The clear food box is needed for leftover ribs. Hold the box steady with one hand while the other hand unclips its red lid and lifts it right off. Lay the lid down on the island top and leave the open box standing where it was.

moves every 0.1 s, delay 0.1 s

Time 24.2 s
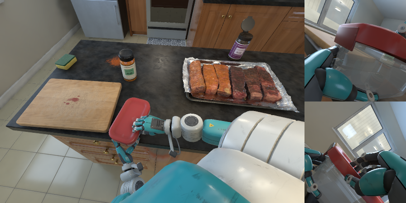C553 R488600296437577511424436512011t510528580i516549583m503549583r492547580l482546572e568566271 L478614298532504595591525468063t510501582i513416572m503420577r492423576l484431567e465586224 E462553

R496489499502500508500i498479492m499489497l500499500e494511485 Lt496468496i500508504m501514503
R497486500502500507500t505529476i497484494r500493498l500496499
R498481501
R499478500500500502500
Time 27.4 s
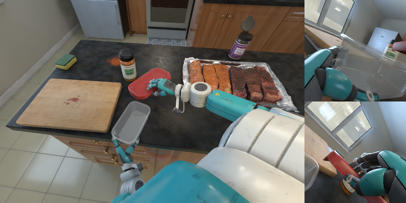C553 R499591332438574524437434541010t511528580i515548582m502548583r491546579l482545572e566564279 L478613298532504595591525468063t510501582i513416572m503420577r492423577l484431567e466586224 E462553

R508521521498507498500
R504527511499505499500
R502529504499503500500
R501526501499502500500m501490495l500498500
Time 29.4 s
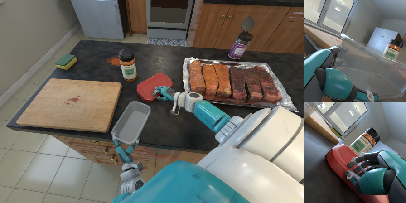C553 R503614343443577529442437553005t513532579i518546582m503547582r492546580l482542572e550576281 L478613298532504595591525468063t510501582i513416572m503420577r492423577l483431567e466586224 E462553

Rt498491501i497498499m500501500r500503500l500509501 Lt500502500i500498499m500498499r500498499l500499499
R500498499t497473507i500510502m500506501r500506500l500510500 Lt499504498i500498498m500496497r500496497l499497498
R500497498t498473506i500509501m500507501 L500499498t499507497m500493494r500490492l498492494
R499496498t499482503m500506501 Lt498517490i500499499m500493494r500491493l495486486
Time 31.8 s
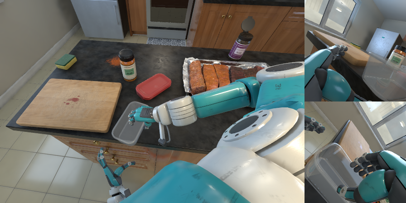C553 R487595298475596507407474526031t510510582i514551583m503551583r492551580l482552572e563548295 L471612282532504595591525468063t510524570i514413570m503412571r492412568l479417554e457586207 E462553

hold
R500500498
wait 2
R500501499
R500504499
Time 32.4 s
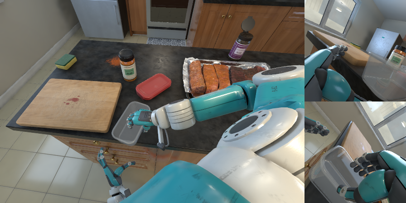C553 R486596297475597507407474525031t510510582i514551583m503551583r492551580l482552572e562550295 L471612282532504595591525468063t510524570i514413570m503412571r492412568l479417554e457586207 E462553

R500509498500499500500
R500513498
R501516499501499499500
R501517499501499499500
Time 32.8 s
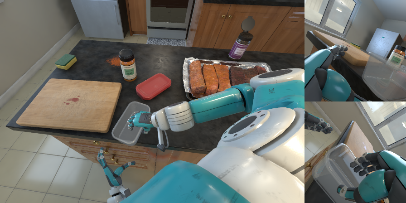C553 R486600297475597506407474524031t510510582i514551583m503551583r492551580l482552572e561553294 L471612282532504595591525468063t510524570i514413570m503412571r492412568l479417554e457586207 E462553

R500514499500498500500
R500509498
R500504498
hold
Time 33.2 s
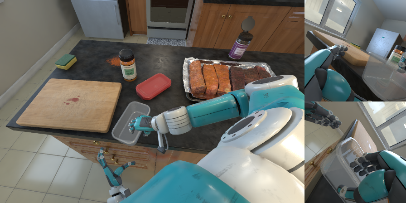C553 R487606297475597506406475523031t510510582i514551583m503551583r492551580l482552572e561555294 L471612282532504595591525468063t510524570i514413570m503412571r492412568l479417554e457586207 E462553

hold
Rt500502500i500498500m500497500r500498500l500497500
Rt500505500i500496500m500495500r500496500l500495500
Ri500496500m500495500r500495500l500495500
Rt500505500i500496500m500495500r500495500l500495500
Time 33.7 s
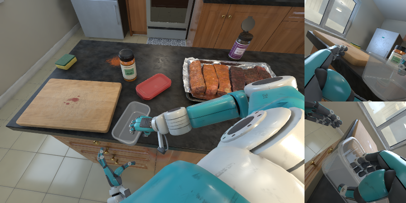C553 R486606297475597506406475523025t510513582i514548583m503548583r492549580l482549572e561555294 L471612282532504595591525468063t510524570i514413570m503412571r492412568l479417554e457586207 E462553

Rt500504500i500496500m500495500r500496500l500495500
Rt500504500i500496500m500495500r500496500l500495500
Rt500504500i500496500m500495500r500496500l500495500
Rt500504500i500496500m500495500r500496500l500495500
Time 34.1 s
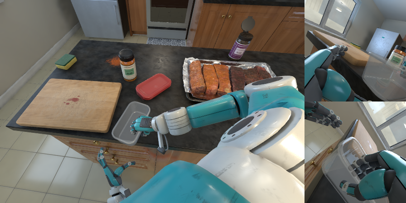C553 R486606297475597506406475523014t510518582i514543583m503541583r492543580l482542572e561555294 L471612282532504595591525468063t510524570i514413570m503412571r492412568l479417554e457586207 E462553

Rt500504500i500496500m500495500r500496500l500495500
Rt500504500i500496500m500494500r500496500l500495500
Rt500504500i500496500m500494500r500496500l500495500
Rt500504500i500495500r500496500l500496500
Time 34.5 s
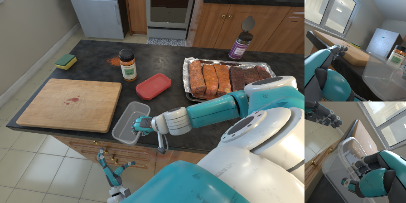C553 R486606297475597506406475523005t510522582i514539583m502536583r492539580l482537572e561555294 L471612282532504595591525468063t510524570i514413570m503412571r492412568l479417554e457586207 E462553

Rt500505500i500495500r500496500
Rt499500500i500495500r500495500
Rt500505498i500498499m500496498r500493500l500496500
Rt501512495i499495497m501494497
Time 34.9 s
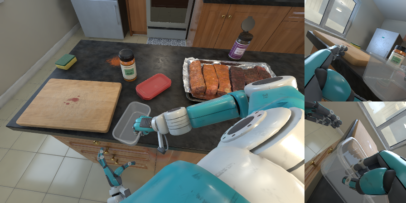C553 R486606297475597506406474523001t510524582i514535584m502533584r491533580l482533572e561555294 L471612282532504595591525468063t510524570i514413570m503412571r492412568l479417554e457586207 E462553

Rt502519491i499492495m501494496
Rm501495497r501497499
Rt502520491i500492495m500494497r501497499
Rt501518492
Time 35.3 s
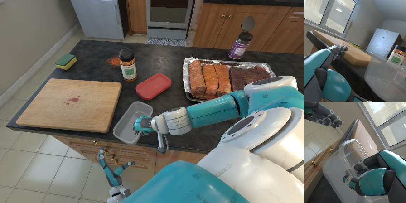C553 R486606297475597506406475523000t511526581i513535582m503533583r491530581l482530572e561555294 L471612282532504595591525468063t510524570i514413570m503412571r492412568l479417554e457586207 E462553

Rt501517493i500490496m500493497r501497498
hold
hold
hold
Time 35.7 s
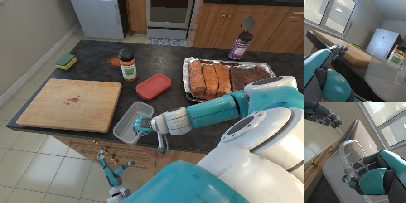C553 R486606297475597506406475523000t512525582i516535583m501531583r492530580l482530572e561555294 L471612282532504595591525468063t510524570i514413570m503412571r492412568l479417554e457586207 E462553

hold
hold
Rt499518492r500499499
R502500500
R505500502500501500500
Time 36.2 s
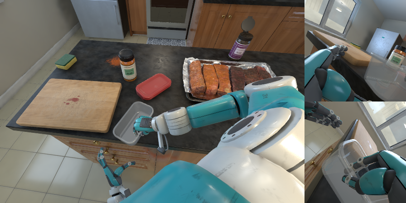C553 R487606297475597506406474523000t512525582i517535583m501531583r492530580l482530572e561555294 L471612282532504595591525468063t510524570i514413570m503412571r492412568l479417554e457586207 E462553

R510499504500502500500t498518492i496489495r501498499
R516499506501503500500
R523500504501506500500
R528500500500508500500
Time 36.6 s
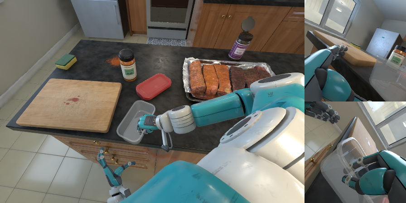C553 R491606299475597507407474525000t511524582i518533582m501531583r492531580l482531572e563552293 L471612282532504595591525468063t510524570i514413570m503412571r492412568l479417554e457586207 E462553

R531499496500508500500i495490495l502499499
R531500495500508500500
R530500494500508500500
R530499494500508500500i500491496m502493496l499500500
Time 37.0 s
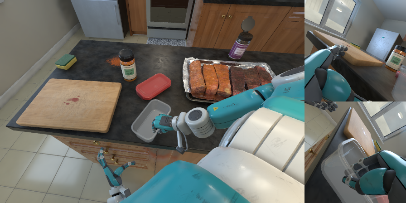C553 R503606299476597510410474536000t510525582i513534583m501532583r492531580l483530572e568543291 L471612282532504595591525468063t510524570i514413570m503412571r492412568l479417554e456586207 E462553

R530499495500508500500
R530499495500508500500
R528499495500507500500
R525499496500506501500i498489495m501494497
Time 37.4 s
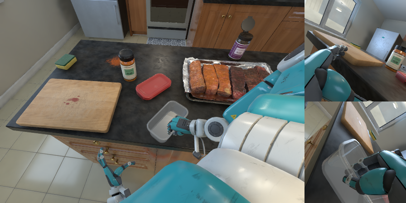C553 R517606297478597513415475547000t511525582i515535583m503532583r492530580l482530572e566532295 L471612282532504595591525468063t510524570i514413570m503412571r492412568l479417554e456586207 E462553

R519499497500505501500
R512499497500504500500
R506500498i498490495m498495498
hold
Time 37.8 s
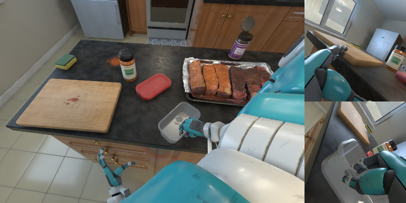C553 R524606297478596514419474552000t511525582i515534583m505532584r492530580l482530572e565530296 L471612282532504595591525468063t510524570i514413570m503412571r492412568l479417554e456586207 E462553

hold
Ri502491496m501493496
Rm502492495
hold
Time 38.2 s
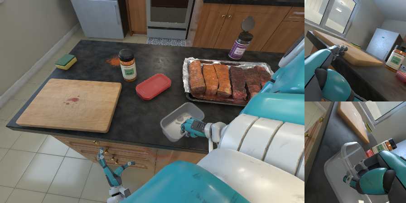C553 R525606297478597514419474552000t510526582i512535583m502532584r492530580l482530572e565530296 L471612282532504595591525468063t510524570i514413570m503412571r492412568l479417554e456586207 E462553

R499499498500497500500i499488495m500494497r500499500
R499499498500494500500i498488494m502493496
R498499499501490500500
R498500499501489500500t498517492m500494496
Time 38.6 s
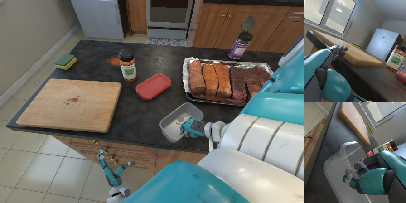C553 R524606296477597513417474549000t511526582i514536583m503532584r492530580l482530572e565529296 L471612282532504595591525468063t510524570i514413570m503412571r492412568l479417554e456586207 E462553

R498500499500491499500
R498499499500494499500m502493496r501498499
R499499499500496500500
hold
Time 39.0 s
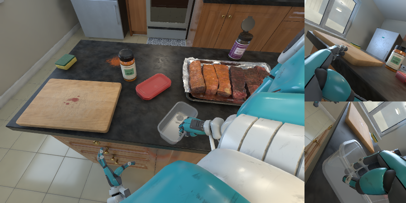C553 R523606297477597510411474537000t511526582i516535583m501531583r492530580l482530572e564528297 L471612282532504595591525468063t510524570i514413570m503412571r492412568l479417554e456586207 E462553

hold
hold
hold
R499499498
hold
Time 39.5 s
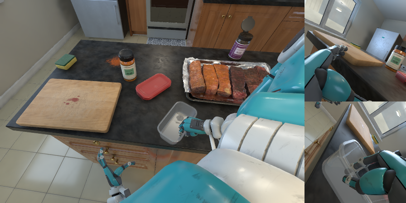C553 R524606297476597510410474536000t511525582i516535583m501531583r492530580l482530572e564528297 L471612282532504595591525468063t510524570i514413570m503412571r492412568l479417554e456586207 E462553

R499499498m502492495
hold
hold
Rt498516493m501494497r500499499
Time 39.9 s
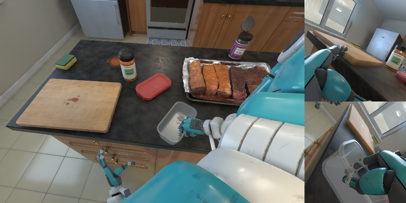C553 R523606296476597510410474536000t511525582i516535583m503531583r492530580l482530572e564528297 L471612282532504595591525468063t510524570i514413570m503412571r492412568l479417554e456586207 E462553

Rt499508497i498495498m500497498
Rt500499500i500501500m499500500r500501500
Rt500498500i501503500m498502500r500502500l499503500
Rt500496500i501505500m500504500r500505500l499504500
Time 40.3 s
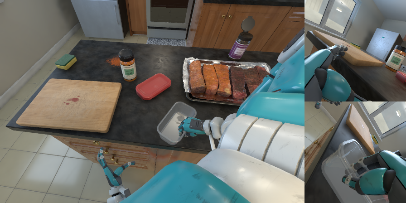C553 R523606296476597510410474536000t511524582i515536583m503533584r492531580l482530572e564528297 L471612282532504595591525468063t510524570i514413570m503412571r492412568l479417554e456586207 E462553

Rt499488500i501513500m500517499r500514500l499514501
Rt499482499i500517500m500520499r500520501l499521501
Rt499487500i499514500m500515499
Ri498508500m500509500r500510500l501511500
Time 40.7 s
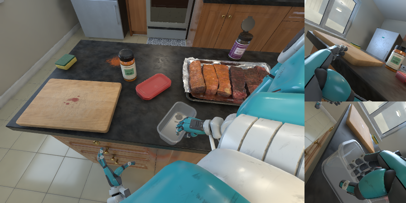C553 R523606296476597510410474536022t511514582i516547583m503546583r492543581l481543573e564528297 L471612282532504595591525468063t510524570i514413570m503412571r492412568l479417554e456586207 E462553

Rm500504500r500506499l501506499
Rm500502500
hold
hold
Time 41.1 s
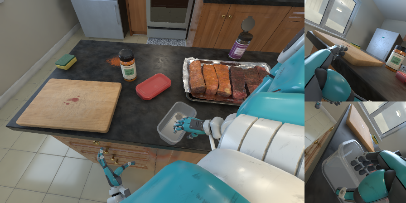C553 R523606296476597510410474536038t510507582i514555583m503555583r492554580l481555572e564528297 L471612282532504595591525468063t510524570i514413570m503412571r492412568l479417554e456586207 E462553

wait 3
R500499499
R500496499
R500493498
R500489498
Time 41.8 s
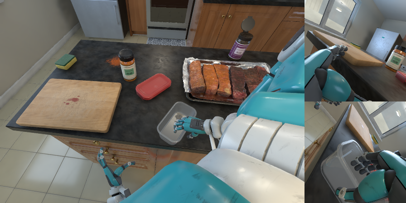C553 R523605296476597510410474536038t510507582i514555583m503554583r492555580l482556572e563528297 L471612282532504595591525468063t510524570i514413570m503412571r492412568l479417554e456586207 E462553

R499485498
R499485499
R500488499
R500492498
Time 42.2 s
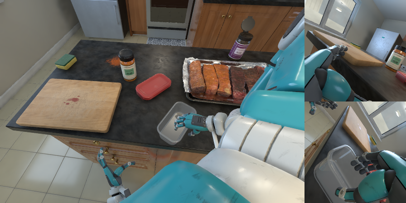C553 R523599296476597510410474536038t510507582i514555583m503554583r492555580l482556572e560521299 L471612282532504595591525468063t510524570i514413570m503412571r492412568l479417554e456586207 E462553

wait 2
R500500499
hold
R500499499 L500498499
R500494498e505495496 L499494499501500500500e503495499
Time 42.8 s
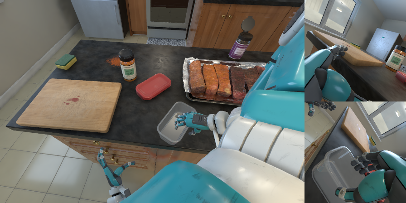C553 R523598296476597510410474536038t510507582i514555583m503554583r492555580l482556572e559520299 L471612282532504595591525468063t510524570i514413570m503412571r492412568l479417554e456586207 E462553

R500487498e510488492 L499488498e508489496
R500480498e510482491 L500481498e510483494
R500475498e507476493 L501475498e509480492
R499473499e504474494 L500473499e508479493
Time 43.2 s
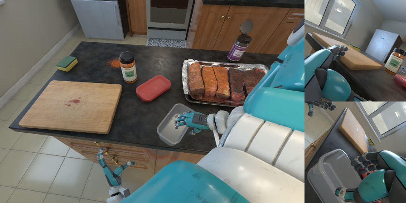C553 R523598296476597510410474536038t510507582i514555583m503554583r492555580l482556572e562520297 L471611282532503595591525468063t510524570i514413570m503412571r492412568l479417554e459587205 E462553

R499476499e504477496 L499476499e507479496
R500479499e505480496 L499479499e506479498
R500480499e505482496 L500480499e505479499
R500479498e504480497 L500478499e505479498
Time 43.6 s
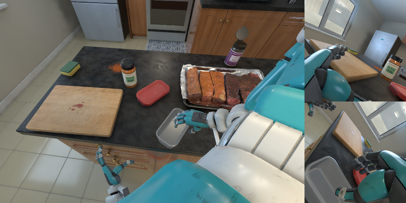C553 R523596297476597510410474536038t510507582i514555583m503554583r492555580l482556572e563519295 L470610283532503595591525468063t510524570i514413570m503412571r492412568l479417554e461587204 E462553

R500479498e503481497 L500479498e505479499
R500479498e503480497 L500479498e505479499
R499479498e503480497 L500479499e506479499
R499480498e504482497 L500480499e507479499
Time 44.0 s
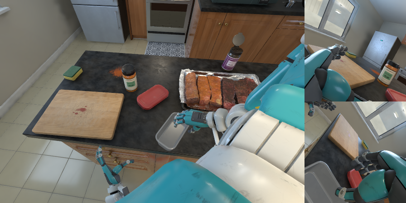C553 R522597297476597510410474536038t510507582i514555583m503554583r492555580l482556572e564519294 L470610283532503595591525468063t510524570i514413570m503412571r492412568l479417554e463587203 E462553

R500485499e505487497 L500485498e506480503
R500492499e504494498 Le505487503
Re502499499 L499498499
hold
